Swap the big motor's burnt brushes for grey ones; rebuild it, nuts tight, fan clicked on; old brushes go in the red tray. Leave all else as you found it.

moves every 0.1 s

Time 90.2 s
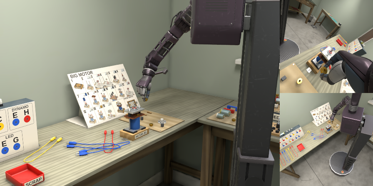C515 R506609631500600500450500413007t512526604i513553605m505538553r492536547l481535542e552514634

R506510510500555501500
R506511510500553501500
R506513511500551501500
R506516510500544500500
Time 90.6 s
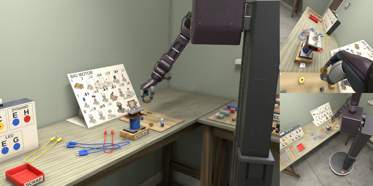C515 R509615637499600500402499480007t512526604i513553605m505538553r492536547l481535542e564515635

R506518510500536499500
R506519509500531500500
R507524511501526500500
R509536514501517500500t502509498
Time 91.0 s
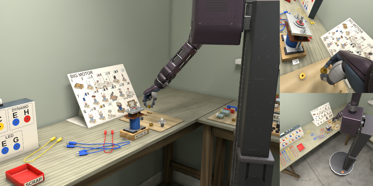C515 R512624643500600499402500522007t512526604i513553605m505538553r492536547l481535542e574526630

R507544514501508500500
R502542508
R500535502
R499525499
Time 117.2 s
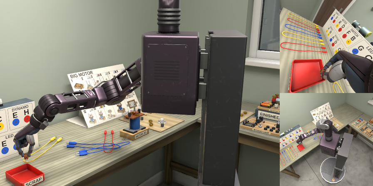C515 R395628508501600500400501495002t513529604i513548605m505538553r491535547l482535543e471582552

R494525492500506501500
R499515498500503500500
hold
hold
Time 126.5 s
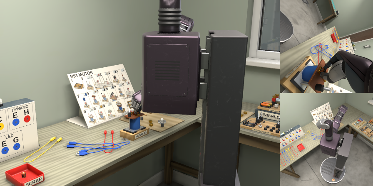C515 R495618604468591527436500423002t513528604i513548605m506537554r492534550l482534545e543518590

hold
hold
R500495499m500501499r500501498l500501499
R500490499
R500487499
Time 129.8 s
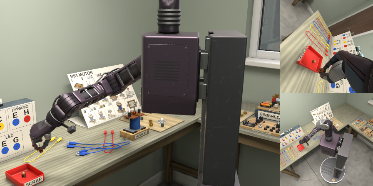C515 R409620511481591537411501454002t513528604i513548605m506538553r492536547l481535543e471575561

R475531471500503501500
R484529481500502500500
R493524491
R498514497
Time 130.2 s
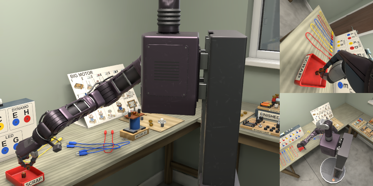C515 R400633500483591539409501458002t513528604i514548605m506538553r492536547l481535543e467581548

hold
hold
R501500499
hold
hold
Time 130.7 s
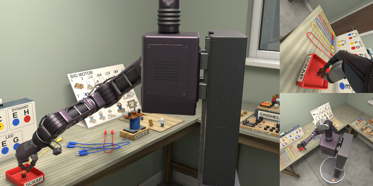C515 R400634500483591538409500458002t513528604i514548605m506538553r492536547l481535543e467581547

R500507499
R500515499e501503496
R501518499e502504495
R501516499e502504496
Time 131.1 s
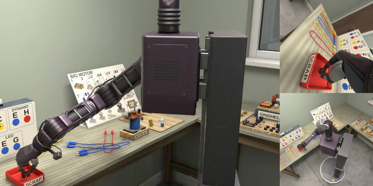C515 R400639500483591538409501458002t513528604i514548605m506538553r492536547l481535543e468582546

R501512499
R501508499
R501504499
hold
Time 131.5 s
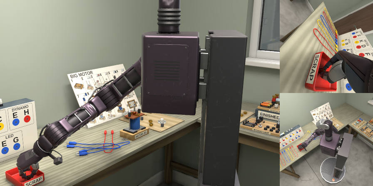C515 R400643500483591538409501458002t513528604i514548605m506538553r492536547l481535543e468584545

hold
hold
R500500499t501506498i501494498
Rt499500500i500499500
Rt500498500i500502500
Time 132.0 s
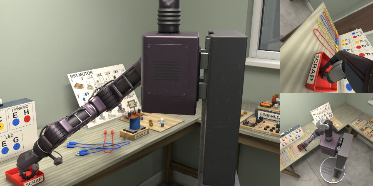C515 R400643500483591538409500458004t513527604i514548606m506538553r492536547l481535543e468584545

Rt500496500i499504500
Rt500494500i499508500m500500502r500500501l500500501
Rm500501503r500500503l501498504
Rt500499500m500499504r500498505l500499503
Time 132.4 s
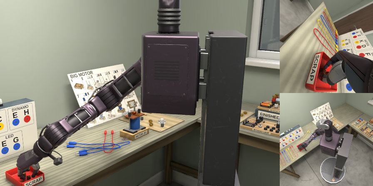C515 R400643500483591538409500458013t512522604i513555606m506538555r492536548l482535544e468584545

Rm499499506r500497504l500498504
Rr500499504l500499503
Rm500501503r500500504
R500495499m500500502r500500502
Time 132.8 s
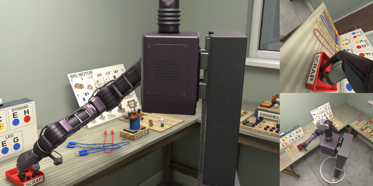C515 R400643500483591538409500458013t512522604i513557606m505537560r492534554l482533548e468584545

R501489499r500500501l501500501
R502484501
R504483505499501500500m500500501r500500501l500500501
R509480512496502499500l500500501
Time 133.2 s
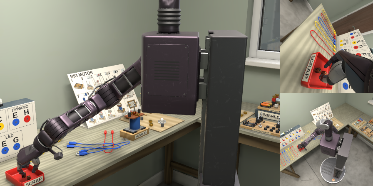C515 R400638501483591538409500458012t512522604i513557606m505537562r492534555l482533549e468582548

R515476520494503497500
R520473527493503496500
R523471532492504496500
R524469534492504497500e522479542
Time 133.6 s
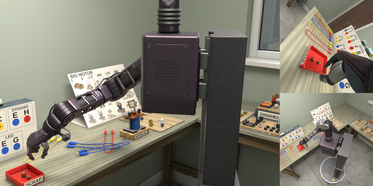C515 R407629509487594531408500462012t512522604i513557606m505537562r492534556l482533550e474578562

R525468535493503497500
R526469534495502498500
R526469535496502498500
R526469535
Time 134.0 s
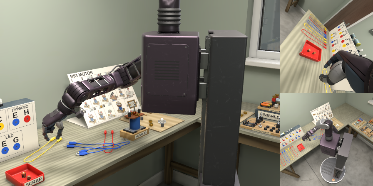C515 R418615526492597521406500466012t512522604i513557606m505537562r492534556l482533550e485568578

R526469535
R526471533500500499500
R523473530
R520478525
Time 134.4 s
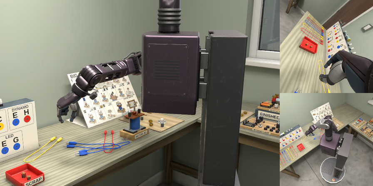C515 R429603540492598521406500466012t512522604i513557606m505537562r492534556l482533550e499557588

R515485519
R509491512
hold
hold
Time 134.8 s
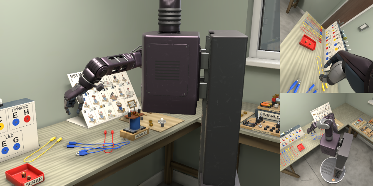C515 R433598546493598521406500466012t512522604i513557606m505537562r492534556l482533550e506551592

hold
R500500499
B500499500
B497494500
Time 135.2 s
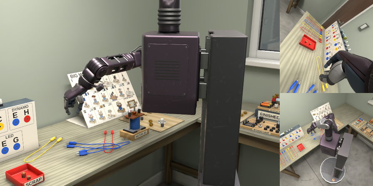C515 R433598546493598521406500466012t512522604i513557606m505537562r492534556l482533550e506551592

B491484500
B485473500
B480463500
B476455499
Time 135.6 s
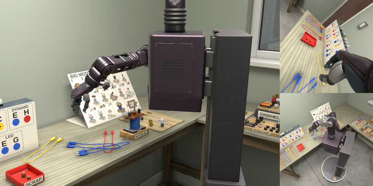C515 R440598554493598521406501466012t512522604i513557606m505537562r492534556l482533550e513551601

B472448499
B470445500
B470445500
B472447499
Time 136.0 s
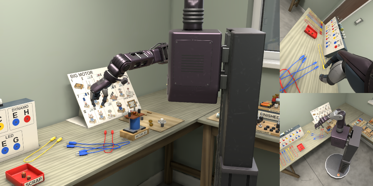C515 R457598575493598521406500466012t512522604i513557606m505537562r492534556l482533550e529551621

B474451499
B477458500
B482467500
B488477500
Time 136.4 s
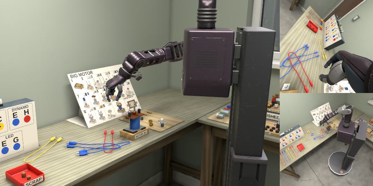C515 R470598591493598520406500466012t512522604i513557606m505537562r492534556l482533550e542551637

B494488500
hold
hold
hold
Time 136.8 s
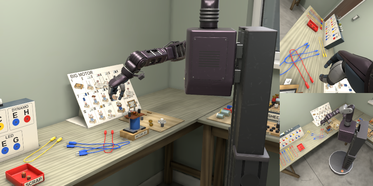C515 R471598593493598521406500466012t512522604i513557606m505537562r492534556l482533550e544552639

hold
hold
hold
hold
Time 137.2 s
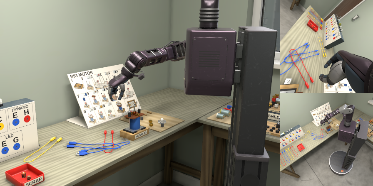C515 R471598594493598521406500466012t512522604i513557606m505537562r492534556l482533550e544551639

hold
R507493503502496501500
R515487509504491502500
R528489517506484503500
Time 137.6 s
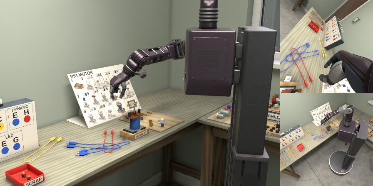C515 R474596595490597523408500461012t512522604i513557606m505537562r492534556l482533550e548548641

R539495522508478504500
R546502527508477505500
R548508529507479505500
R547513529505483504500
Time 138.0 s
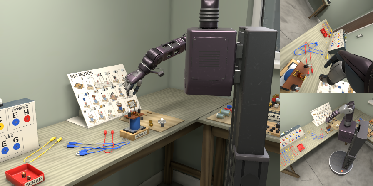C515 R489595605478593528422500438012t512522604i513557606m505537562r492534556l482533550e572532642

R545517528504486504500
R542520528503491503500
R541524527502495501500
R539529526500498500500
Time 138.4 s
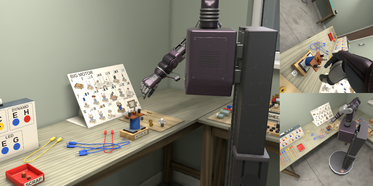C515 R509604618468590528434500425012t512522604i513557606m505537562r492534556l482533550e584518637

R537533524
R533538521
R529542518e497520505
R522544513e491528507
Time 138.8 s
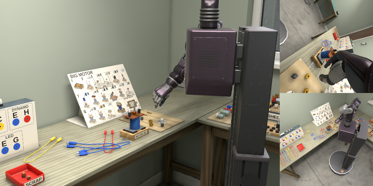C515 R524619628468591527434499424012t512522604i513557606m505537562r492534556l482533550e584521637

R515543509e486528508
R507536505e486526507
R503526501
R500514499
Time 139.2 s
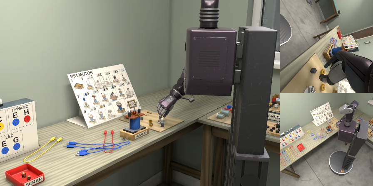C515 R528633631468591527434500425012t512522604i513557606m505537562r492534556l482533550e579532640

hold
hold
hold
R499505498500501500500
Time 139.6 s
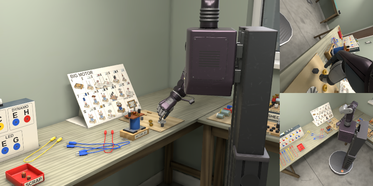C515 R528636631468591528434500425012t512522604i513557606m505537562r492534556l482533550e578533640

R498511498501503500500
R498514498
R499512498t500504500i500493499
R500510499
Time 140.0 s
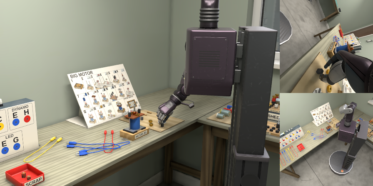C515 R528641630469590529432500426009t513524604i513553605m505537562r492534556l482533550e575537641

R500507499t500504500
Rt500504500i500496500
R500501499
Rt500502500
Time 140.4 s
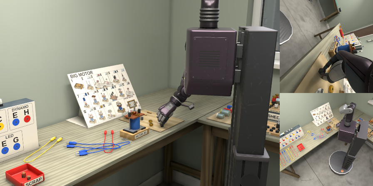C515 R528642630469590529432500426004t512527605i513550606m505537562r492534556l482533550e574538641

Rt501503499i501497499r500500499
Rt501508498i501492497m500500498r500500498l500500498
Rt501511496i502489495m500500497r500500497l501500498
Ri502490496l501500498
R499497499t501512496i502490496m500500497r500500498l501500498
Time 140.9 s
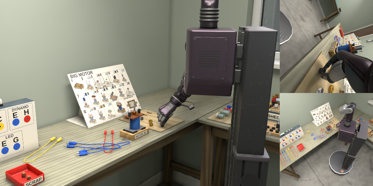C515 R528642631469590529432500426002t513529604i514548605m505537559r492534553l483533548e574538641

R499493499r500500498l500500498
R498486498t501511497i501490497m500500497r500500498l500500498
R496478496
R491470491m500500498r500500498l500500498
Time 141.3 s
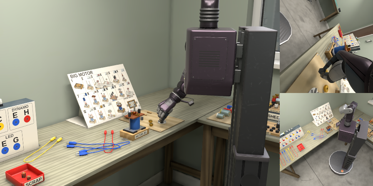C515 R527635630469590529432501426002t513529604i513549605m505537556r492534551l482533546e577534641

R483464485500499500500i502489496m500500498r500500498
R480466482
R481476484m500500498r500501498l500501499
R484484486e514505497
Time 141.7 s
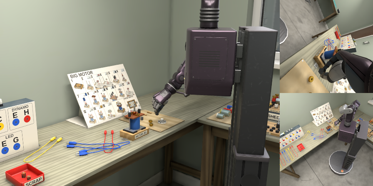C515 R520623624469590529433501426002t513529604i514549605m505537554r492534548l482534544e584528638

R485487486499499500500
R486488485
R481486482500499500500m500501499r499501499l500501499
R470481474
